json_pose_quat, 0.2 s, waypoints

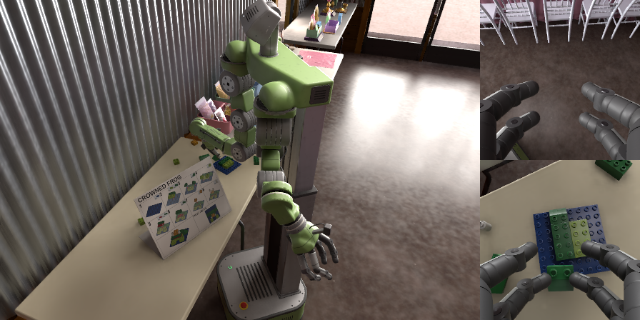R 109 -473 102, -44 -19 -88, -41 91 0, 44, tips 18 -30 147, 18 30 147, -18 17 145, -18 -18 145. L 73 606 450, -45 46 -77, 71 71 0, 43, tips 18 30 146, 18 -30 147, -18 -30 147, -18 30 147. Base. Camera 487 1104 1279, -24 -76 -60, -95 30 1
{"right": {"position": [0.109, -0.473, 0.102], "rotation": [0.241, 0.205, -0.947, 0.050], "gripper": 0.044, "thumb": [0.018, -0.030, 0.147], "index": [0.018, 0.030, 0.147], "middle": [-0.018, 0.017, 0.145], "ring": [-0.018, -0.018, 0.145]}, "left": {"position": [0.073, 0.606, 0.450], "rotation": [0.314, -0.360, -0.868, -0.132], "gripper": 0.043, "thumb": [0.018, 0.030, 0.146], "index": [0.018, -0.030, 0.147], "middle": [-0.018, -0.030, 0.147], "ring": [-0.018, 0.030, 0.147]}, "base": [0.000, 0.000, 0.000]}

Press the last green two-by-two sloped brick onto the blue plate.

{"right": {"position": [0.106, -0.470, 0.093], "rotation": [0.241, 0.241, -0.938, 0.062], "thumb": [0.018, -0.029, 0.146], "middle": [-0.018, 0.002, 0.139], "ring": [-0.018, -0.003, 0.139]}, "left": {"position": [0.074, 0.605, 0.451], "rotation": [0.315, -0.360, -0.868, -0.132], "index": [0.018, -0.030, 0.146], "middle": [-0.018, -0.030, 0.146], "ring": [-0.018, 0.030, 0.146]}}
